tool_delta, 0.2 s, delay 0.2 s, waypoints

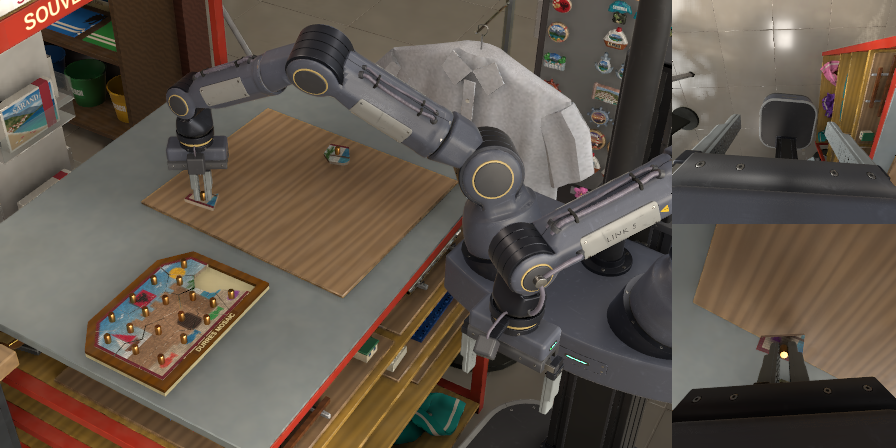R -276 1206 1573, 0 100 0, 100 0 1, 11. L 217 1045 935, 0 100 0, -78 0 62, 110. Base. Camera 1281, -1 63 77, 100 1 0

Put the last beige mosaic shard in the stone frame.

R481507493500500465490 L500500500500500500500 B500500501
